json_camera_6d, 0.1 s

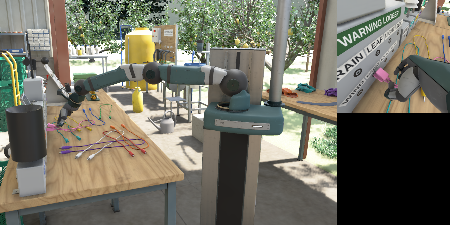R -534 75 1444, -32 92 -24, -46 7 89, 15, tips 17 26 106, 17 68 108, 6 44 75. Base. Camera 482, 1 -97 -25
{"arm": {"position": [-0.534, 0.075, 1.444], "rotation": [-0.828, -0.397, -0.395, -0.458, 0.072, 0.886], "gripper": 0.015, "thumb": [0.017, 0.026, 0.106], "index": [0.017, 0.068, 0.108], "middle": [0.006, 0.044, 0.075]}, "base": [0.000, 0.000, 0.000]}

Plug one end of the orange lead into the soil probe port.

{"arm": {"position": [-0.527, 0.059, 1.451], "rotation": [-0.812, -0.354, -0.465, -0.509, 0.039, 0.860], "gripper": 0.010, "thumb": [0.017, 0.032, 0.105], "index": [0.018, 0.063, 0.106], "middle": [0.006, 0.044, 0.073]}, "base": [0.000, 0.000, 0.000]}
